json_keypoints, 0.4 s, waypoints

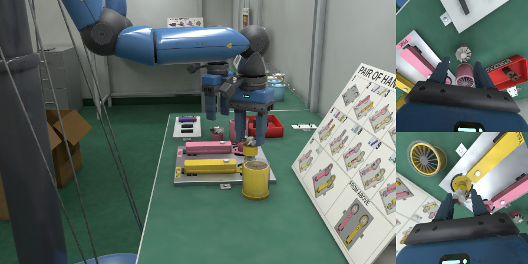R 521 -131 897, 0 0 -100, -86 51 0, 42. L 439 122 888, 1 0 -100, 60 80 0, 58. Base. Camera 462 -999 1201, -7 95 -31, 100 7 -2
{"right": {"points": [521.1, -130.7, 1017.0, 547.4, -146.2, 896.9, 494.2, -114.9, 897.1]}, "left": {"points": [438.4, 122.4, 1007.7, 462.5, 153.3, 887.7, 415.4, 90.8, 887.7]}, "base": [0.0, 0.0, 0.000]}

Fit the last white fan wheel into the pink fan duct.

{"right": {"points": [521.0, -130.4, 1017.0, 542.4, -142.9, 896.9, 499.1, -117.5, 897.1]}, "left": {"points": [434.2, 130.5, 983.7, 464.6, 154.6, 863.6, 404.2, 104.8, 863.8]}, "base": [0.0, -0.1, 0.000]}
